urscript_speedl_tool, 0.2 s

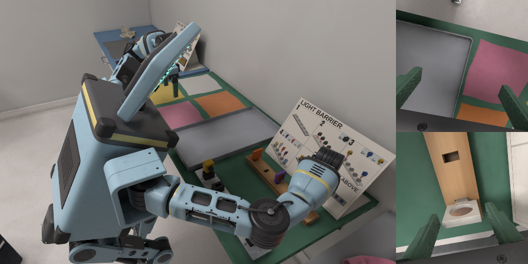R 396 753 541, -1 100 -2, 90 2 44, 66. L -127 546 1008, 1 100 0, -45 0 90, 110. Base. Camera 830, 0 62 78, 100 0 0

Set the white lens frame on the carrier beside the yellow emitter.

speedl(in_tool([0.002, 0.001, 0.024, 0.00, 0.00, 0.00]), a=5) # right
rq_move(103) # right
speedl(in_tool([0.000, 0.000, 0.000, 0.00, 0.00, 0.00]), a=5) # left
rq_move(0) # left
set_base([0.000, 0.000, 0.00])
